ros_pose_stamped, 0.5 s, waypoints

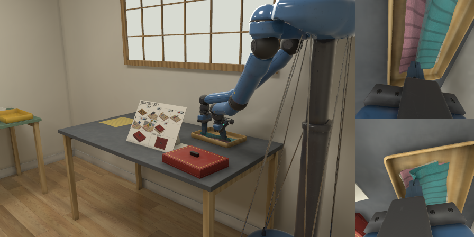R 636 -265 47, 0 0 -100, -20 -98 0, 2. L 466 -225 46, -8 -40 -91, -19 -90 40, 2. Base. Camera -344 1499 654, 55 -80 -25, -83 -56 -2
right_pose: {position: {x: 0.6359, y: -0.2654, z: 0.0472}, orientation: {x: -0.995, y: 0.102, z: 0.001, w: 0.001}}
right_gripper: {position: 0.0020}
left_pose: {position: {x: 0.4658, y: -0.2250, z: 0.0464}, orientation: {x: 0.973, y: -0.100, z: -0.022, w: 0.205}}
left_gripper: {position: 0.0019}
base: {forward: 0.0000, left: 0.0000, turn_left: 0.000}

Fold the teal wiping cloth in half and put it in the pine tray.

right_pose: {position: {x: 0.6389, y: -0.2542, z: 0.0490}, orientation: {x: -0.997, y: 0.075, z: -0.002, w: 0.000}}
right_gripper: {position: 0.0011}
left_pose: {position: {x: 0.4648, y: -0.2232, z: 0.0478}, orientation: {x: 0.975, y: -0.073, z: -0.019, w: 0.207}}
left_gripper: {position: 0.0000}
base: {forward: 0.0001, left: -0.0001, turn_left: 0.000}
